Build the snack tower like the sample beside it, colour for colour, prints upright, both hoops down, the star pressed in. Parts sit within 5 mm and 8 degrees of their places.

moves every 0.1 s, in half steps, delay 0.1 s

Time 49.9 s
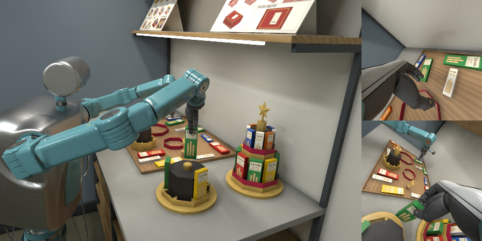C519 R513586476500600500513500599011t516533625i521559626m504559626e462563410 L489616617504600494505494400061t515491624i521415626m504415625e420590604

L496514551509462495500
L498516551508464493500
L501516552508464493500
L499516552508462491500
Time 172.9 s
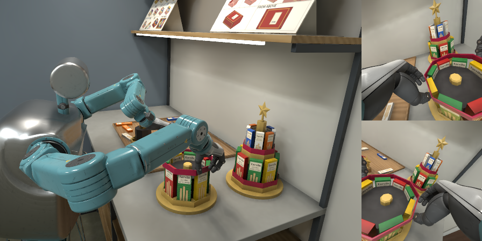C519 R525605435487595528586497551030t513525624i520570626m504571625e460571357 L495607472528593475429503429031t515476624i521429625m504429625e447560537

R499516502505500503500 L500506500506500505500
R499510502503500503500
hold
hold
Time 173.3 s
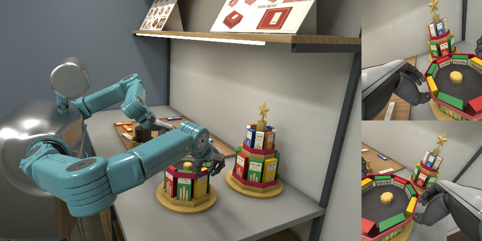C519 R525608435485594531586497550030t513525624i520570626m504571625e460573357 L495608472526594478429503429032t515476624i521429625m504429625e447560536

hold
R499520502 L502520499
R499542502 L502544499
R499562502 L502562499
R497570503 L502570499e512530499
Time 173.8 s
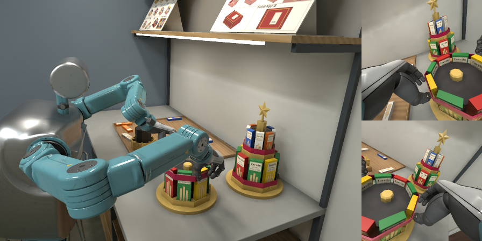C519 R525612435485594531586497550030t513525624i520570626m504571625e460574356 L495612472526594478429503429031t515476624i521429625m504429625e448562536

R497568503500498500500 L500568500e510526499
R497558503e504512501 L502558501
R499546502 L502546501
R497534503 L500534500498500499500
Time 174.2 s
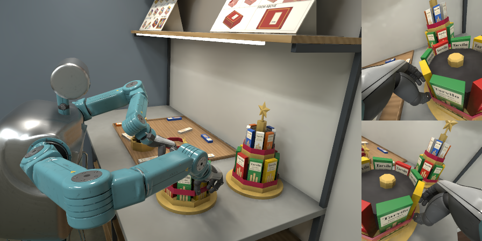C519 R525626435485594531586497551030t513525624i520570626m504571625e461579355 L495625472526594478429503429031t514476624i521429625m504429625e451568535

R497522503500500500500t502499500 L499520498
R499508502 L502508499
hold
hold
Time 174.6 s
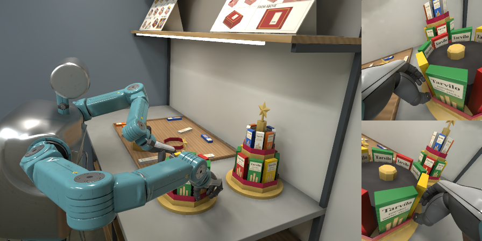C519 R525630435485594531586497551031t513525624i520570626m504571625e461580356 L495630472526594477429503429032t514476624i521429625m504429625e451571535

hold
R501502496 L497500505
R505500490 L493500511
R513492481 L487492519
R518482478t500498501i501501500m500501501 L482482524t500502500
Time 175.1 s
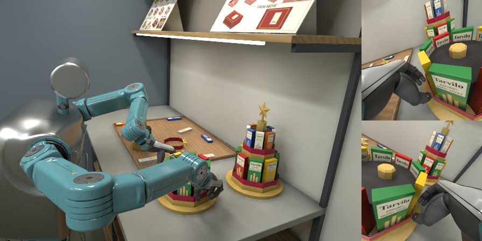C519 R525630434485594531586497551031t515524624i521570626m504571625e461580355 L494630474526594477429503429032t515476624i521429625m504429625e451571536

R520462475 L481462527
R521444473 L479444527
R523428470 L477430528
R519426473e500474506 L478428525e473458529
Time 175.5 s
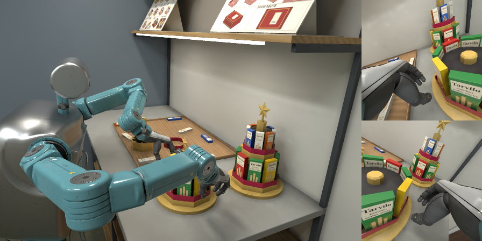C519 R530621428485594531586497551034t515522625i521571626m504572626e461579355 L490621479527594477429503429034t515478624i521429625m504429625e449566542

R512452484 L486452517
R505482494
L501500502
hold
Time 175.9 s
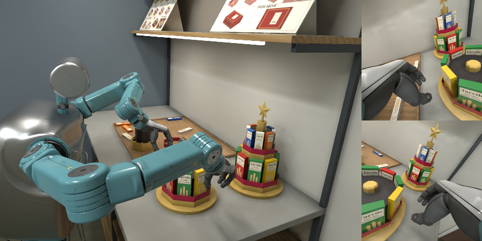C519 R532613426485594531586497551034t515522625i521571626m504572626e460576356 L487613482527594477429503429034t515478624i521429625m504429625e445561546

hold
hold
L492488523501510502500t500503500i500496500m500496500
L484476551501522504500t500509500i500490500m500490500
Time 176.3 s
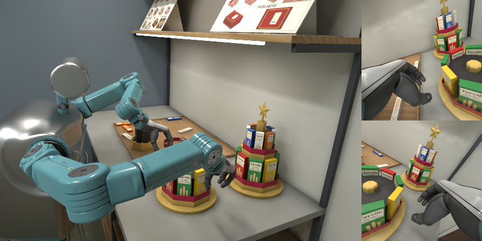C519 R532613426485594531586497551034t515522625i521571626m504572626e461576356 L487613483526594477429503430034t515478624i521429625m504429625e445561546

L474466574501532504500t500510500i500490500m500490500
L471464586499536504500
L470462590499536504500m500497500e416512619
L468462591497538505500e406522611
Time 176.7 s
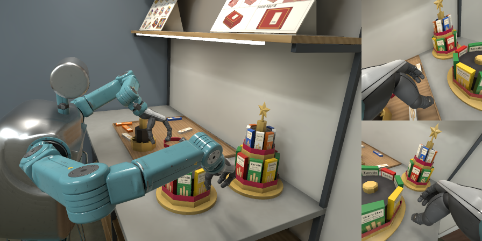C519 R532613426485594531586497551034t515522625i521571626m504572626e461576356 L482605498518594472415500448053t515487624i521419625m504419625e435561566

L466462591497538503500e400530598
L466466591497538503500
L468470591495538504500
L469476593494540502500
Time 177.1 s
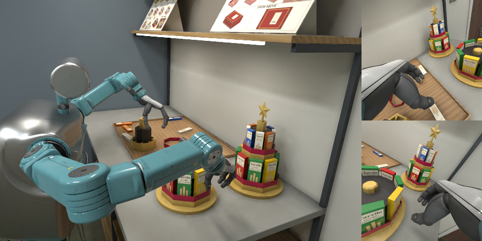C519 R532613426485594531586497551034t515522625i521571626m504572626e461576356 L474598517507594466404498473055t515488624i521419625m504418625e415567588

L469482593492538502500
L469488593492538502500
L468494591492538500500
L468500591491538498500
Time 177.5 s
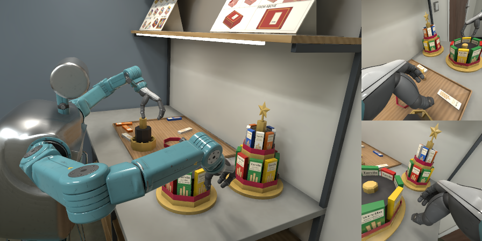C519 R532613426485594531586497551034t515522625i521571626m504572626e461576356 L468594536496592460400496501055t515488624i521419625m504418625e396578598

L468506589489536499500
L470508582489536499500
L473512571489532499500
L477518555491526498500
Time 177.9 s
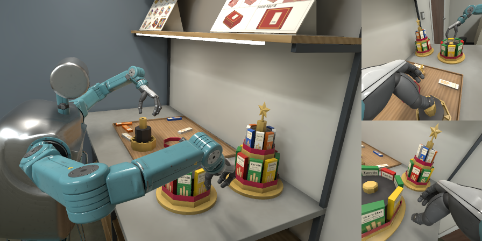C519 R532613426485594531586497551034t515522625i521571626m504572626e461576356 L461595554486588455404498526055t515488624i521419625m504418625e383585601

L481526528496516499500
L487530504498508501500
L494520493
L499508496
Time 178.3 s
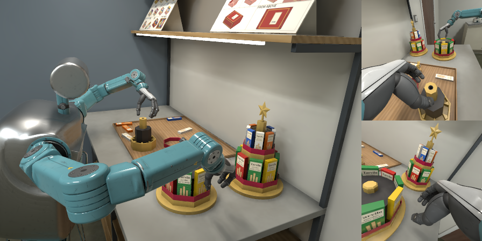C519 R532613426485594531586497551034t515522625i521571626m504572626e461576356 L457600559482586453407500536055t515488624i521419625m504418625e379588601

hold
hold
hold
L497516490
L495530483
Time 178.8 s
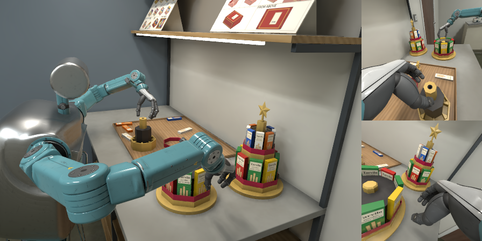C519 R532613426485594531586497551034t515522625i521571626m504572626e461576356 L457601558482586453407500536055t515488624i521419625m504418625e379588601

L495534483
L496528487
L497516490
L499506496
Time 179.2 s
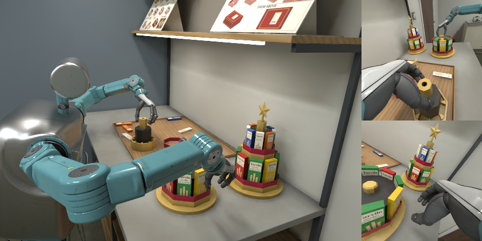C519 R532613426485594531586497551034t515522625i521571626m504572626e461576356 L456607555482586453407500536055t515488624i521419625m504418625e377589601

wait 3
Lt500494500i500505500m500505500
hold
Li500505500m500505500
Lt500496500i500505500m500505500
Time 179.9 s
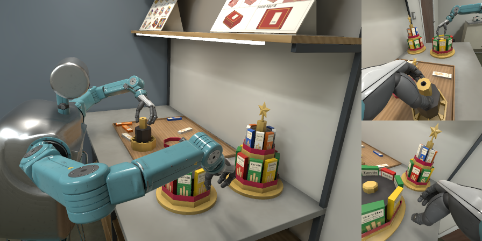C519 R532613426485594531586497551034t515522625i521571626m504572626e461576356 L456607555482586453407500536048t515484624i521422625m504422625e376589601

Lt500497500i500504500m500505500
Lt500497500i500504500m500505500
Lt500497500i500504500m500505500
Lt500497500i500504500m500505500
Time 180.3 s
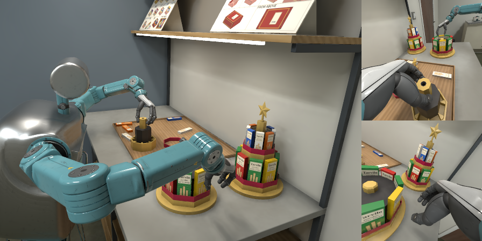C519 R532613426485594531586497551034t515522625i521571626m504572626e461576356 L456607555482586453407500536038t515481624i521427625m504428625e376589601

Lt500497500i500504500m500505500
Lt500497500i500504500m500505500
Lt500501500i500504500m500499500
Li500499500m500501500
Lt500492499i500503499m500503499
Lt501484497i499507498m500506498
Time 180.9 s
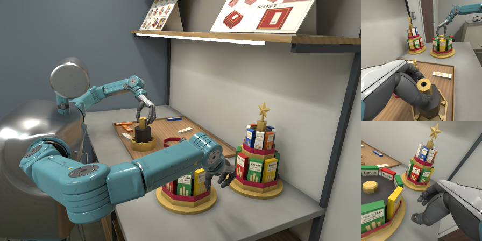C519 R532613426485594531586497551034t515522625i521571626m504572626e461576356 L456607555482586453407500536033t515480624i521432625m504432625e376589601

Lt502479495i499512497m500507498
hold
L501484498i500512497m500508497
L503458495
L513438480500498500500e529478500
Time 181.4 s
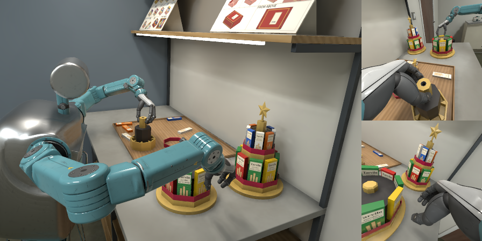C519 R532613426485594531586497551034t515522625i521571626m504572626e461576356 L456605554482586453407500536029t515477624i521433625m504433625e377589601

L524432455500496500500e548472498
L537436433502496499500e563468496
L544444422500494500500e572468489
L547446417499494498500e575464484
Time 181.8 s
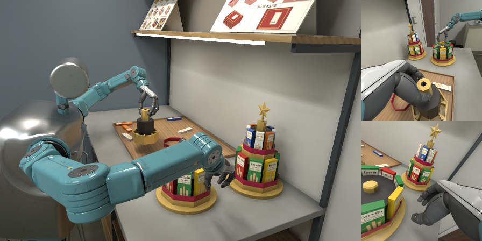C519 R532613426485594531586497551034t515522625i521571626m504572626e461576356 L462592544483587454406499534029t515477624i521433625m503433625e386584601

L543450414499494498500e575462478
L545456414500494500500e576462474
L550458414500494500500e573454464
L549460412499494498500
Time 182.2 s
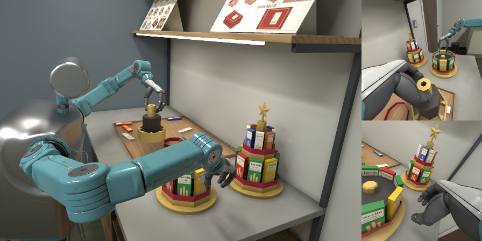C519 R532613426485594531586497551034t515522625i521571626m504572626e460576356 L471582526485587453405499530029t515477624i521433625m503433625e402576596

L547460413499494498500
L547462413499494498500
L549466411500492500500
L550470408500492500500e558456435
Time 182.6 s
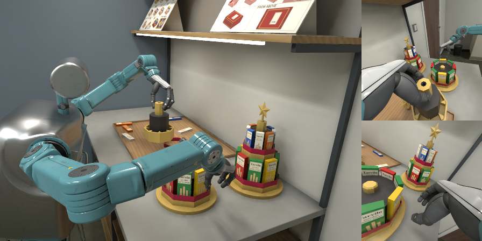C519 R532613426485594531586497551034t515522625i521571626m504572626e461576356 L482574508487587452403500526029t515477624i521433625m503433625e417566586

L550472408499494498500e554458430
L548474409499494498500e549464427
L548480409498494499500t500481495m501507498e548468421
L552484408498492499500
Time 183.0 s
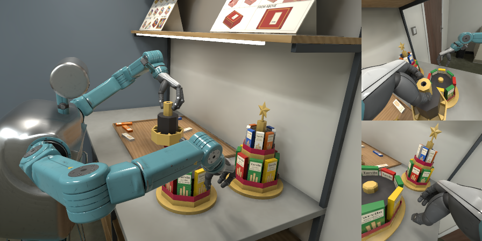C519 R532613426485594531586497551034t515522625i521571626m504572626e461576356 L492569488489587452402499521029t515477624i521433625m503433625e430558571

L552488408500492500500
L548490409500494500500
L547492411499494498500
L545496420499494498500
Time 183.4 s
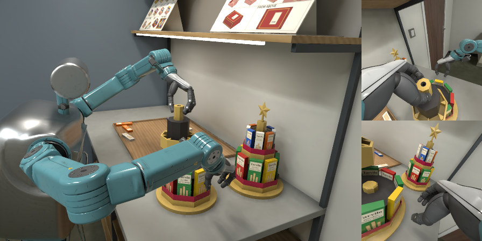C519 R532613426485594531586497551034t515522625i521571626m504572626e461576356 L503566469491587451401499517029t514477624i522433625m504432626e439553551

L540500430499494498500e517494418
L528508448t503481495m500508497
L516520470
L507522489
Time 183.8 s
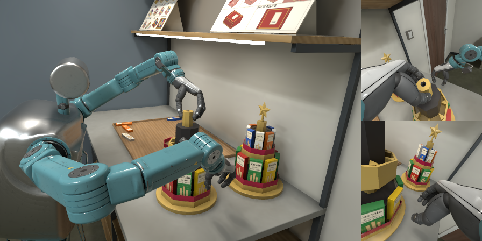C519 R532613426485594531586497551034t515522625i521571626m504572626e461576356 L510567455493587451401500514029t514477624i522433625m504433626e443552534

L501512498
hold
L500498500500498500500
hold
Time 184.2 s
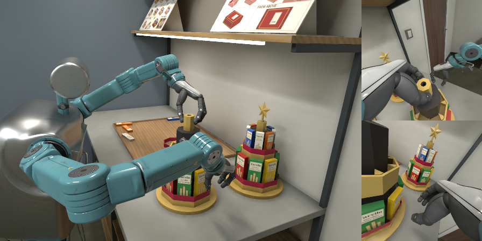C519 R532613426485594531586497551034t515522625i521571626m504572626e461576356 L510570454493587451401500514029t515477624i522433625m504433625e444554534

hold
L503508510492496500500
L505514517488494501500
L505514515490496503500
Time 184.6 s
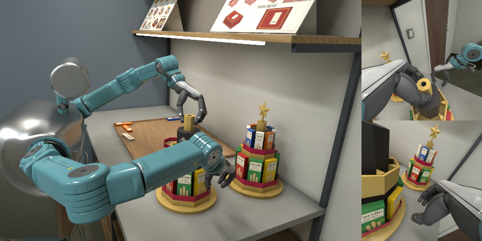C519 R532613425485594531586497551034t515522625i521571626m504572626e461576356 L511571455494585448401500511029t515477624i522433625m504433625e444554535

hold
hold
hold
hold
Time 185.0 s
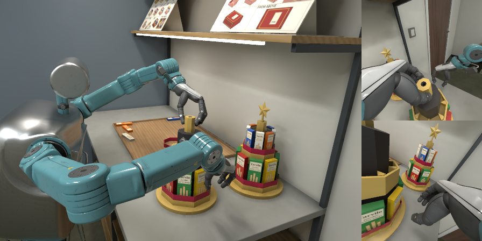C519 R532613426485594531586497551034t515522625i521571626m504572626e461576356 L511572456494583445401499510029t515477624i522433625m504433625e445556538

hold
L498498501
L498498501499502498500
L498504501
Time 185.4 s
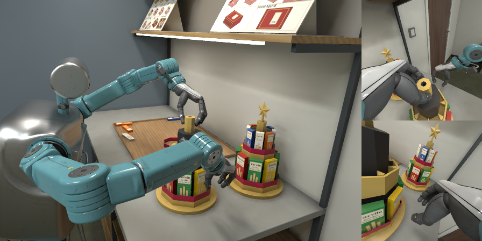C519 R532613426485594531586497551034t515522625i521571626m504572626e461576356 L511572456494583445401499510029t515477624i522433625m504433625e445556538

L500510500
L501512502
L501510504
L500508506
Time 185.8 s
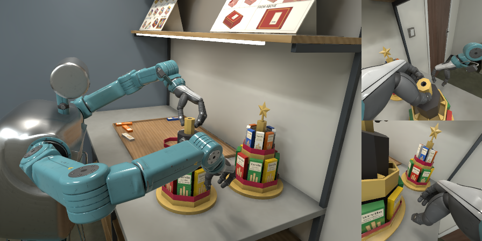C519 R532613426485594531586497551034t515522625i521571626m504572626e461576356 L511574456494583445401500511029t515477624i522433625m504433625e445557539

L499508502502500499500
L498506492506500500500
L497504484510500499500
L498500486508500500500
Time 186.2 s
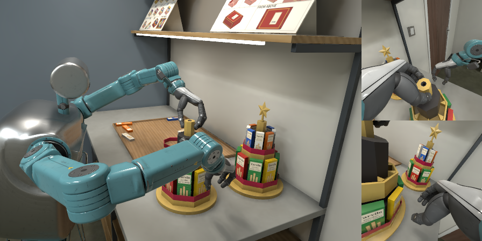C519 R532613426485594531586497551034t515522625i521571626m504572626e461576356 L511575456494585447401500511029t515477624i522433625m504433625e445557539

hold
hold
hold
L500500500
L500502500
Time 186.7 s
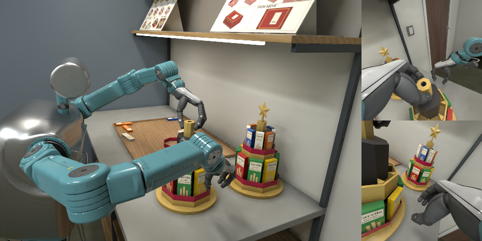C519 R532613426485594531586497551034t515522625i521571626m504572626e461576356 L511575455494586450401500511029t515477624i522433625m504433625e445556537

L501504498502500499500t503481496i499512497
L501508498504500499500
L501512498
L500514500
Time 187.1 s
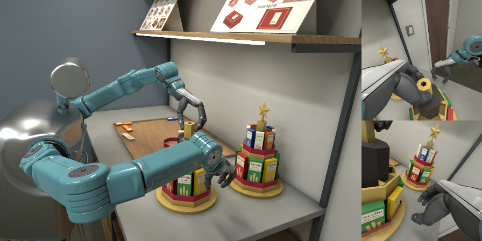C519 R532613426485594531586497551034t515522625i521571626m504572626e461576356 L511577455495587451401500511029t516477624i521433625m504433625e445556536

L500516500e499500504
L500516500
L500514500
L500512500
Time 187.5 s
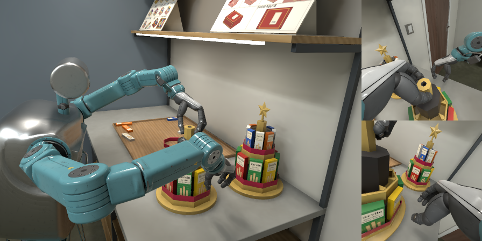C519 R532613426485594531586497551034t515522625i521571626m504572626e461576356 L511580455495587451401500511029t516477624i521433625m504433625e445557537

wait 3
Lt501490498i499506498m500504499
Lt499500500i500500501m500500501
Lt500501500i500499500m500499500
Lt500501500i500498500m500498500
Lt500502499i500498499m500498499
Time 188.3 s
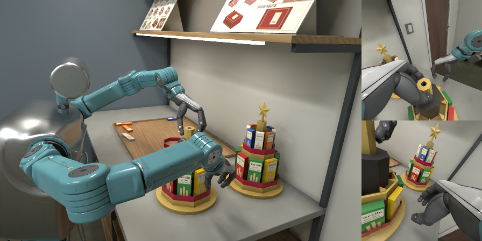C519 R532613426485594531586497551034t515522625i521571626m504572626e461576356 L511581455495587451401500511032t516479625i521432626m504432626e445557538

L500502500t500502500i500497500m500497500
Lt500508500i500491500m500491500
Lt500510500i500488500m500488500
Lt499507500
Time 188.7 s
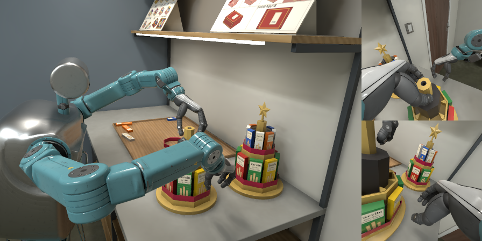C519 R532613426485594531586497551034t515522625i521571626m504572626e461576356 L511582455495587451401500511042t516483625i521426626m504426626e446557538

hold
hold
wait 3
L499492504
L500476515
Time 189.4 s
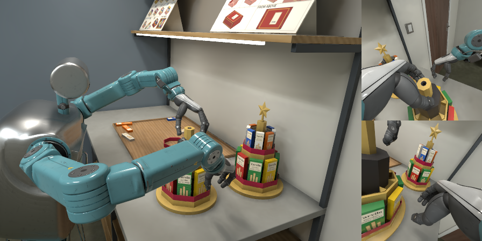C519 R532613426485594531586497551034t515522625i521571626m504572626e461576356 L511581455495587451401500511055t515488624i521418625m504418625e445557538

L502454522
L504438528
L503430530
L502430529
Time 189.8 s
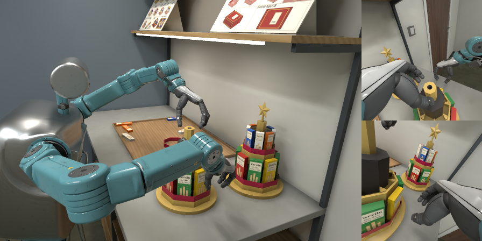C519 R532613426485594531586497551034t515522625i521571626m504572626e461576356 L512573459495587451401500511055t515488624i521418625m504418625e444555538

L502448520
L500476508
hold
hold
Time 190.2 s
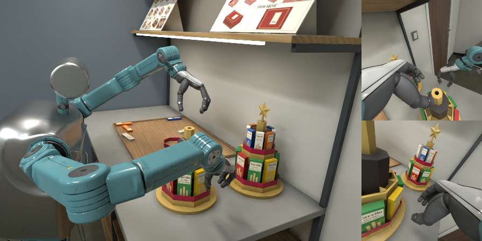C519 R532613426485594531586497551034t515522625i521571626m504572626e461576356 L512562463495587451401500511055t515488624i521418625m504418625e443552536

hold
B500500499
B500500489
B500500472
L501500498 B500500455
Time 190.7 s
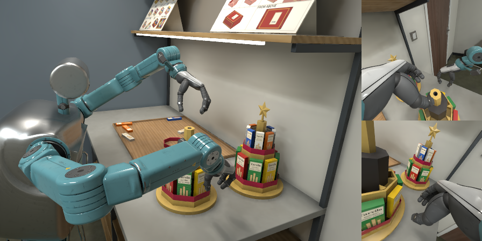C519 R531613422485594531587497549034t515522625i522571626m504572626e459576355 L512563460494587451401500513055t515488624i521418625m504418625e444552535

B500500446
B501500447
B501500458
B500500476
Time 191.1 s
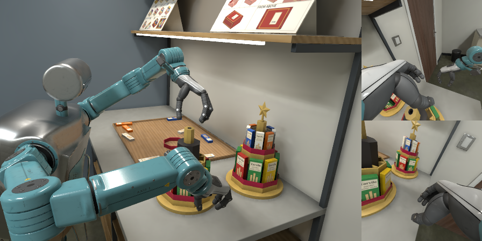C519 R523613397491594533594497535034t515522625i522571626m504572626e443576342 L510563437486587453404500528055t515488624i521418625m504418625e454552523

hold
hold
hold
hold
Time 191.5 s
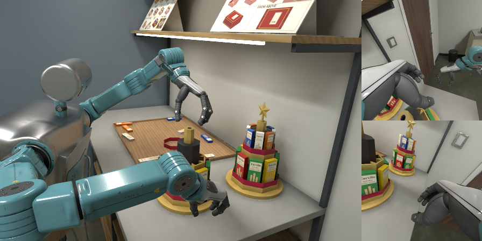C519 R522613393491594533594497533034t515522625i522571626m504572626e438576339 L510562434485587453405500531055t515488624i521418625m504418625e457552519

R499500498
hold
hold
L507506531503508495500t500496500i500503500m501503500
L513514565507514489500t500494500i500505500m501505500
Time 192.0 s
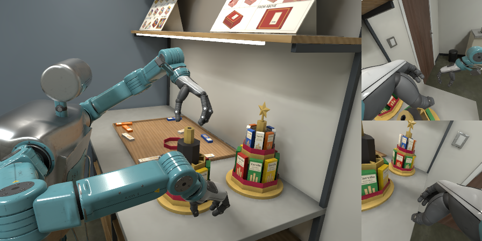C519 R522613393491594533594497533034t515522625i522571626m504572626e438576339 L510563434485587453405500531055t515488624i521418625m504418625e457552519

L518522591509520487500i500505500m500505500
L520530596511522486500t500498500i500501500m500501500
L520538596511524486500t500492499i500505500m500502500e504534576
L520548594513522486500t500498500i500502500m500501500e499534573
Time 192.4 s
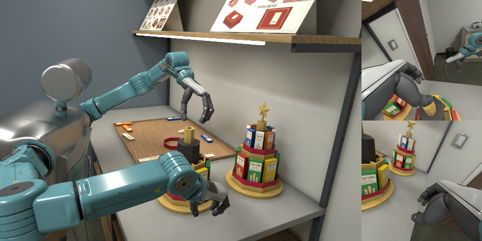C519 R522613393491594533594497533034t515522625i522571626m504572626e438576339 L514568453488591461411507545046t515483624i521422625m504423625e459557533

L519554592511522488500t501491498i500507499m500504499e499540567
L518556591512522490500t500503500i500499500m500501500e497542559
L518558589512522490500e494544556
L518560589512522490500e491544553
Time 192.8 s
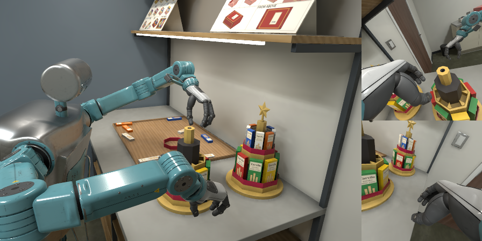C519 R522613393491594533594497533034t515522625i522571626m504572626e438576339 L518579473491595471420510559038t515478624i521426625m504425625e458565548

L517562587512522490500m500499500e491542547
L519564586512522490500e491540540
L519564584510522493500e491538534
L517564587510522493500
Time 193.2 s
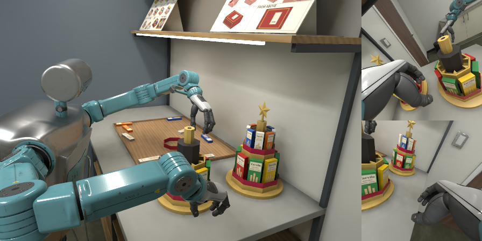C519 R522613393491594533594497533034t515522625i522571626m504572626e438576339 L522593491494598479431511572043t515482624i521424625m504424625e456574558

L517564585512522492500
L517564585512522492500
L519566584513522494500
L519566584513522494500
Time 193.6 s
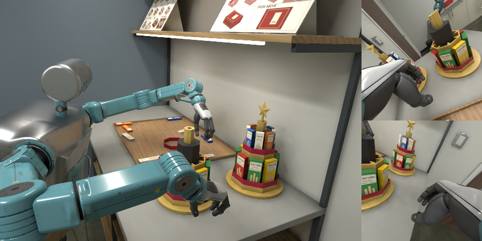C519 R522613393491594533594497533034t515522625i522571626m504572626e438576339 L526606510496599488444508583043t515482624i521424625m504424625e455582563

L518566582513522494500
L515564579511520495500
L513562567510518497500e504514493
L511556553510514497500
